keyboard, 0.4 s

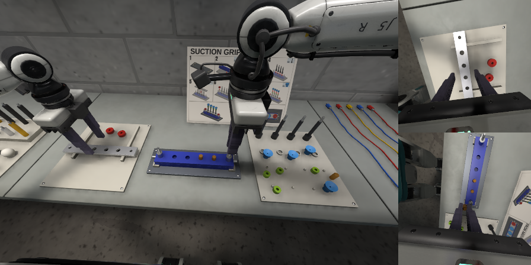R 87 308 233, 1 100 -1, 6 1 100, 12. L -355 386 308, 0 100 0, 6 0 100, 60. Base. Head 3 47. Camera 444, 0 74 68, 100 0 0

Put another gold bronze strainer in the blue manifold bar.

R> a88 f24 w23 x12
